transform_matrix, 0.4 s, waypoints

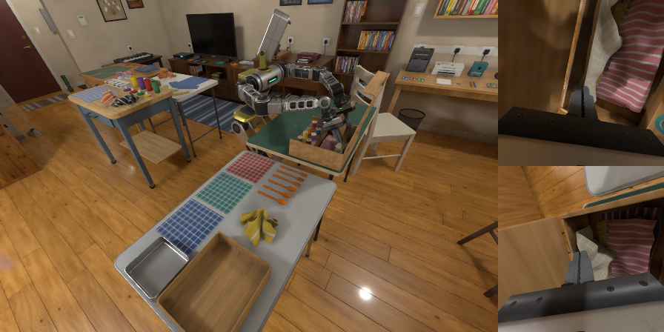R 667 -220 135, 54 3 -84, -84 -6 -55, 2. L 652 -50 130, 54 -13 -83, -84 -7 -54, 2. Base. Camera 899 -1179 728, -52 57 -63, 78 63 -7
right matrix: 0.067 -0.836 0.545 0.667 -0.998 -0.060 0.031 -0.220 0.007 -0.546 -0.838 0.135; gripper: 0.002
left matrix: -0.016 -0.839 0.544 0.652 -0.989 -0.068 -0.134 -0.050 0.150 -0.540 -0.828 0.130; gripper: 0.002
base: 0.000 0.000 0.000

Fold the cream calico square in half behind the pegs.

right matrix: 0.051 -0.854 0.517 0.645 -0.999 -0.046 0.023 -0.221 0.004 -0.518 -0.856 0.132; gripper: 0.005
left matrix: -0.025 -0.858 0.513 0.635 -0.989 -0.055 -0.141 -0.051 0.149 -0.510 -0.847 0.129; gripper: 0.004
